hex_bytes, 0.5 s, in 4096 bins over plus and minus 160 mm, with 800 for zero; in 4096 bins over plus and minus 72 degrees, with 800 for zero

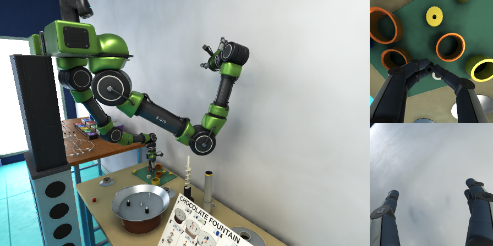R 132 -50 1010, -3 -29 96, 63 -75 -21, 126, tips 0 -75 146, 12 74 147, -12 74 147. L -224 763 1364, 0 100 1, 33 1 -95, 6, tips 0 11 145, 12 -12 146, -12 -12 146. Base. Camera 810, 1 28 96, 100 -2 0

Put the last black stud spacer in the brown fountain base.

800800800800800800000800800800800800800800800800759B3956D8197F2800FFF800800800800800800800800800800800800
